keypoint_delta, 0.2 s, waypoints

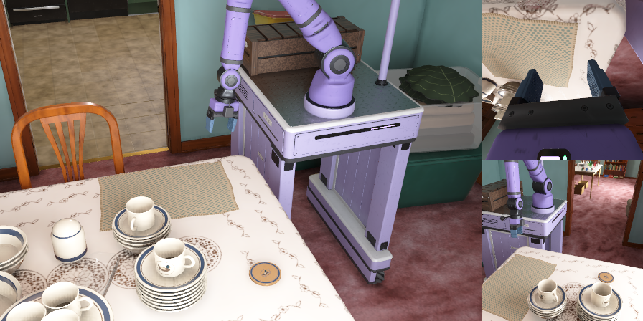R -55 966 1704, -16 98 -14, 88 20 44, 77. Camera 1133, 1 55 84, 100 -2 0

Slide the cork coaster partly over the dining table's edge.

R515508455495491488482502488
